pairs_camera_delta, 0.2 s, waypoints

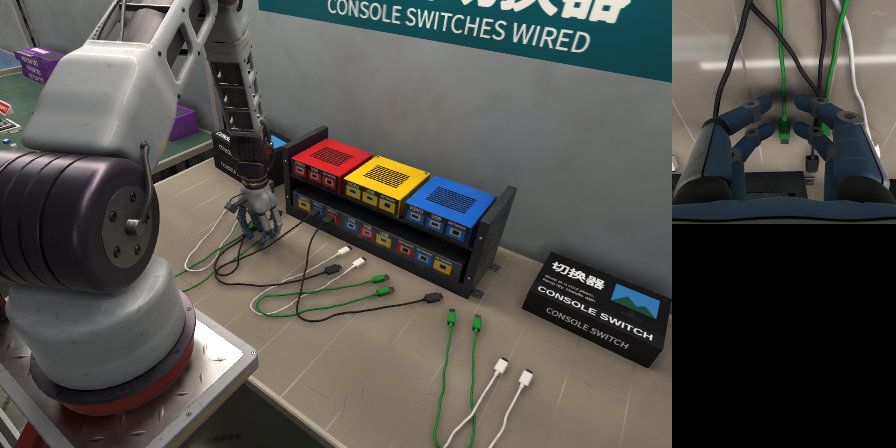R -192 25 1069, -2 80 60, -80 -37 48, 24, tips 18 -20 146, 18 20 147, -18 19 146, -18 -20 146. Base. Camera 1481, 2 -80 -59

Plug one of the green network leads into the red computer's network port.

position x=+0 y=+6 z=+5 rotation rx=+0.1 ry=+0.0 rz=+0.0 grip=-1 thumb thumb_x=+0 thumb_y=+0 thumb_z=+0 index index_x=+0 index_y=+0 index_z=+0 middle middle_x=+0 middle_y=+0 middle_z=+0 ring ring_x=+0 ring_y=+0 ring_z=+0 | base forward=+0 left=+0 turn_left=+0.0
